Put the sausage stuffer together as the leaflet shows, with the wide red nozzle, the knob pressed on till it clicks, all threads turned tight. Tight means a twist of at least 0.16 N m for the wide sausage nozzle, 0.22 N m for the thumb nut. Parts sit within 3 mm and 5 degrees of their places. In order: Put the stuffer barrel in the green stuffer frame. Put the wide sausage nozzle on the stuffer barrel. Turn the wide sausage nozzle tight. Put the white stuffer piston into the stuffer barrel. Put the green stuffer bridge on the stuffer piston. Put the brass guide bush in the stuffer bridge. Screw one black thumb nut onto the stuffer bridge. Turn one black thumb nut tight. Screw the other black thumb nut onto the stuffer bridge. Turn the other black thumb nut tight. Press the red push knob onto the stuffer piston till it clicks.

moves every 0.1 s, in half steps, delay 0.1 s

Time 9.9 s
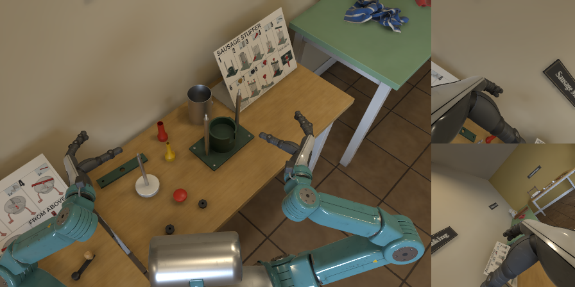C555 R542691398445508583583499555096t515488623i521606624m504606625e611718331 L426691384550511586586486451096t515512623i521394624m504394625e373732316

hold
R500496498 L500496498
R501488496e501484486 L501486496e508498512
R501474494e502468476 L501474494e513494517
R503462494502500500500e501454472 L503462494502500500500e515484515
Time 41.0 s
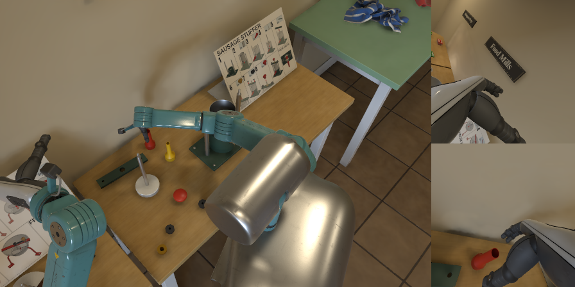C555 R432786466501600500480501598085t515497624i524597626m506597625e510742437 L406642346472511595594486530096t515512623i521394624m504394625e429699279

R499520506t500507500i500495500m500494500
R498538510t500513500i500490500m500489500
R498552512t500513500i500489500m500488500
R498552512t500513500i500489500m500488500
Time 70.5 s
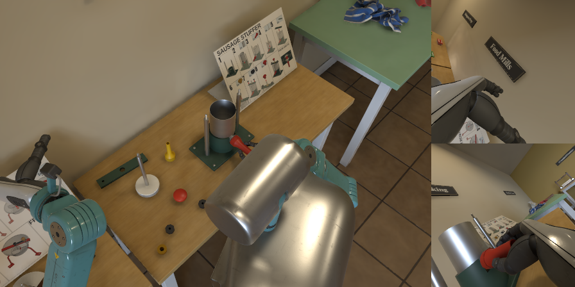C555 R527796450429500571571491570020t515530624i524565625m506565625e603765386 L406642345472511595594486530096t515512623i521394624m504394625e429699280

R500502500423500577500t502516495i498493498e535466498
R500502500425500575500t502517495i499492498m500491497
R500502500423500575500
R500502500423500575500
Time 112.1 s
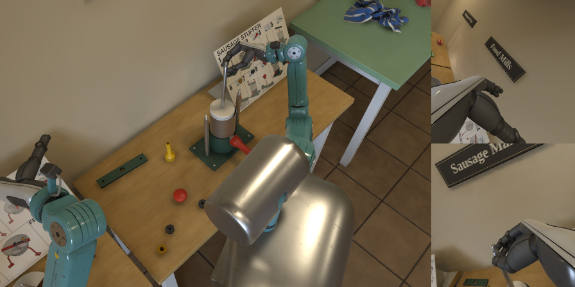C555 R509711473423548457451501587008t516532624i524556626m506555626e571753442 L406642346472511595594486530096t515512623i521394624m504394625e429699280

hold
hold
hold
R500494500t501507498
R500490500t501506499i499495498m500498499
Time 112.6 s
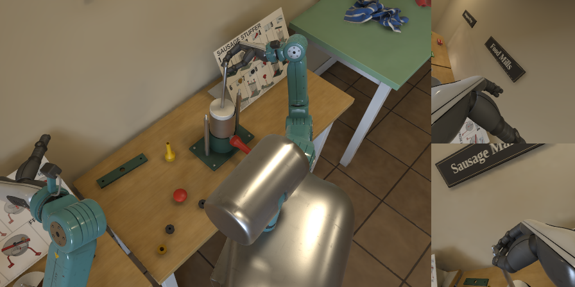C555 R509711473424548457451501587008t515532624i524556626m506555626e571753442 L406642346472511595594486530096t515512623i521394624m504394625e429699280

R500488500
R502490500t501506499
Rt501506498
Rt501505498i500497499
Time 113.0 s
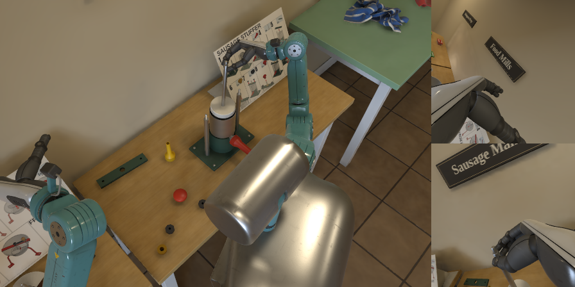C555 R509709473424548456451501587009t515531625i523555625m506554626e571752443 L406642346472511595594486530096t515512623i521394624m504394625e429699280

hold
Rt501507498
Rt502510498i499496499m500497499
Rt502512497i499495498m500497498
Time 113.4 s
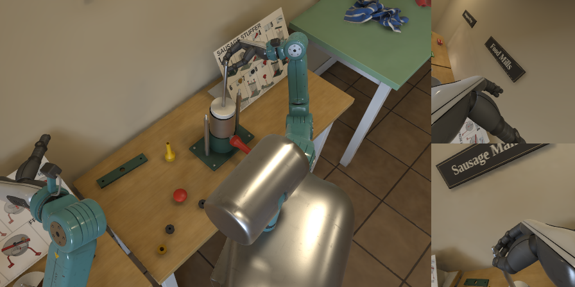C555 R509709473424548457451501587009t514531624i524556626m506554626e571752443 L406642346472511595594486530096t515512623i521394624m504394625e429699280

Rt503512497
Rt502509498
Rm500497499
R498498500t503508498
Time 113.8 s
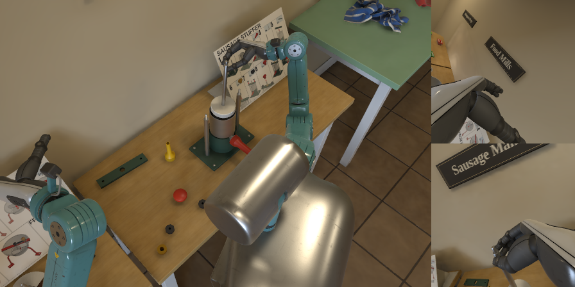C555 R509709473424548457451501587008t514532625i524555625m507555625e571752443 L406642346472511595594486530096t515512623i521394624m504394625e429699280

R498498502
R498498502
R498498502
R498498502t502508498i499496499
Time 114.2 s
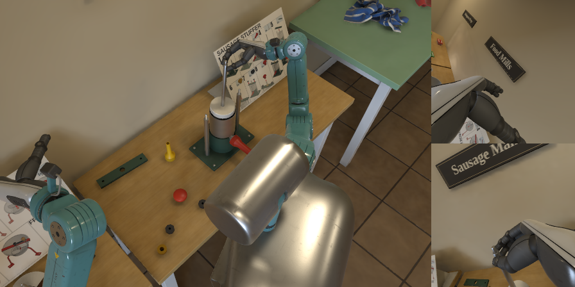C555 R509709473424548457451501587008t515532625i524555625m507555626e571751443 L406642346472511595594486530096t515512623i521394624m504394625e429699280

R498500502t502507498
R498502502
Rm499498499
R500504500t503506498
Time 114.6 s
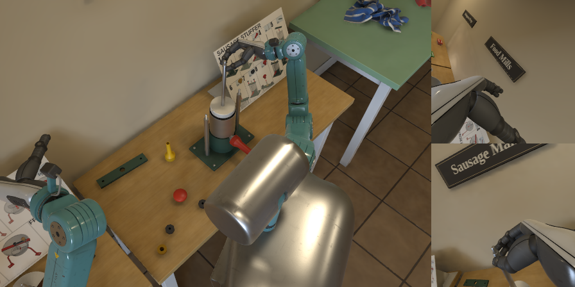C555 R508710474424548457451501587009t515531624i524556626m507555626e571752443 L406642346472511595594486530096t515512623i521394624m504394625e429699280

R500506500m500498499
R500508500t503508498
R500508500t503511498i499495498m500497499
R500508500t503512497i498494498
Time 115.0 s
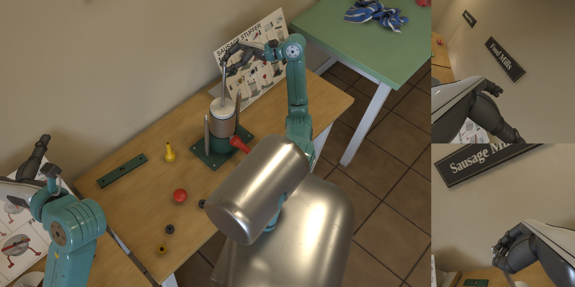C555 R508711474424548457451501587008t515532624i524556626m507555626e571753442 L406642346472511595594486530096t515512623i521394624m504394625e429699280

R502508500
R502508500t503509498
R500508500t502507498i499495498
R500506498t502506499m500498499
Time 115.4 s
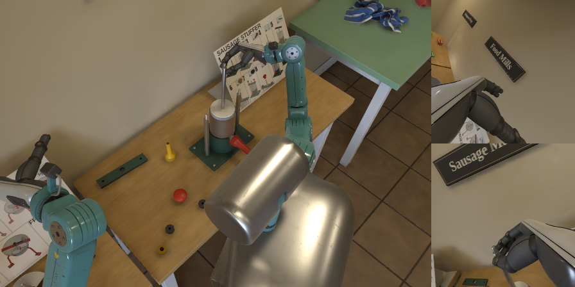C555 R508713474424548457451501587008t515532625i523556626m506554626e571754441 L406642346472511595594486530096t515512623i521394624m504394625e429699280

R500506498
Rt502506498i500496498
R500502500t502506498
Ri500497499
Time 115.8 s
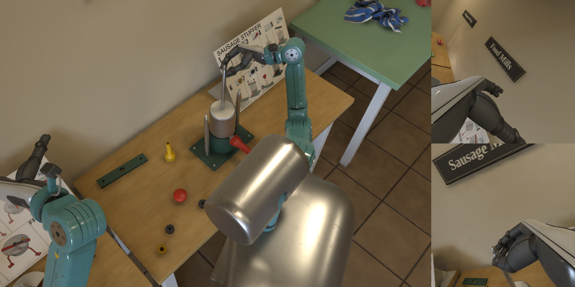C555 R508714474424548457451501587009t515531625i524555625m507554626e571755440 L406642346472511595594486530096t515512623i521394624m504394625e429699280

Rt502508498i499496499
Rt502512497i498495498m500497499
Ri498494498
Rt503512497
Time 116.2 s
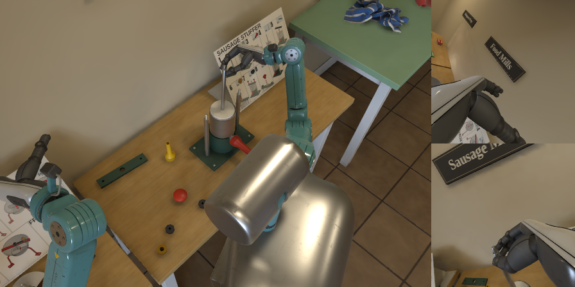C555 R508715474424548457451501587008t515532624i523556625m507555626e571755440 L406642346472511595594486530096t515512623i521394624m504394625e429699280

R502500500t503509497
R502514500t503509498i499494498
R500530500t503508498i499495498
R498546498
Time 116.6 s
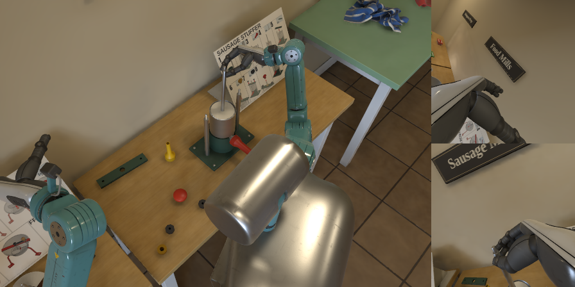C555 R508718474424548457451501587008t515532624i523556626m507554626e571758438 L406642346472511595594486530096t515512623i521394624m504394625e429699280

R500556498t502508498m499498499
R500562498t502507498
R500562498
R501564496t503509498
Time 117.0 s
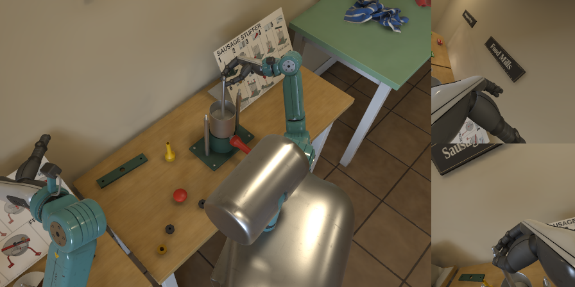C555 R508730474423548457451501587009t515531624i523556625m506554626e570765430 L406642346472511595594486530096t515512623i521394624m504394625e429699280

R500562498t503510498m500497499
R500560498t503511497i499495498
R498556498t503510497
R498544498t503508498
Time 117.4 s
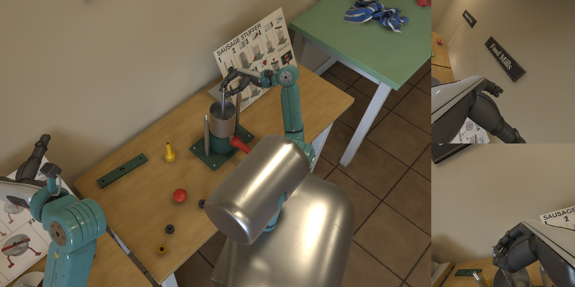C555 R508743473423547457451501587008t515532624i523556625m506555626e570771422 L406642346472511595594486530096t515512623i521394624m504394625e429699280

R500530498
hold
R502504500t502507498
hold
